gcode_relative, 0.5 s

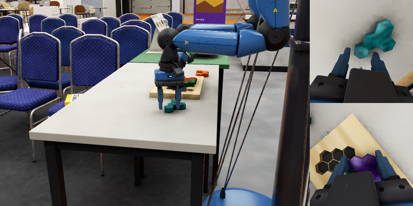R 406 -32 49, 22 48 -85, 90 -43 -1, 62. L 338 236 29, -1 0 -100, -94 -35 1, 49. Base. Camera 108 1252 379, 25 -92 -31, -96 -26 -1

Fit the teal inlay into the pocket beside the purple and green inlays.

T1 G91 G1 X0.3 Y0.2 Z-7.0 A0.0 B0.0 C0.0 S77.3
T2 G91 G1 X0.2 Y-0.1 Z-5.2 A0.5 B0.0 C0.0 S0.0
